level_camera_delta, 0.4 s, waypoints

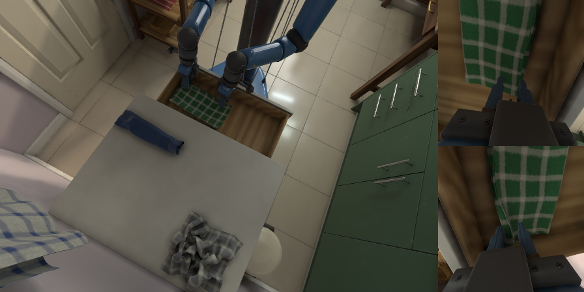R -80 807 551, -7 98 -18, -35 -19 -92, 29. L 88 807 462, -10 98 -16, 51 19 84, 29. Base. Camera 1521, 8 95 30, 100 -8 0

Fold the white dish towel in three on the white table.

R496468503497500501506 L505468499497500501505 B500500500
